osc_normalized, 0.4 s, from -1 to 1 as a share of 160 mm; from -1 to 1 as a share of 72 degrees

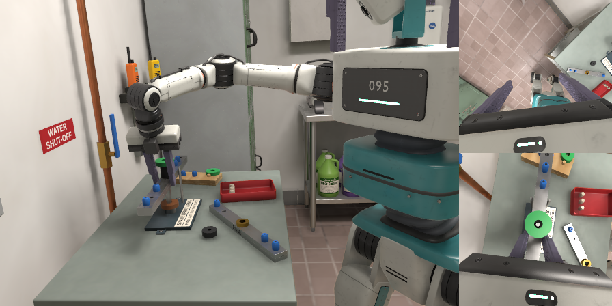R 480 -425 115, -20 -29 -94, -83 56 0, 35. L 382 205 455, 0 0 -100, 29 -96 0, 128. Base. Camera 787 524 459, -46 -85 -27, -87 49 -6

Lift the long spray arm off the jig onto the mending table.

[0.005, 0.064, 0.480, 0.005, -0.003, 0.035, 0.99, 0.000, 0.000, 0.000, 0.000, 0.000, 0.000, -1.00, 0.000, 0.000, 0.000]
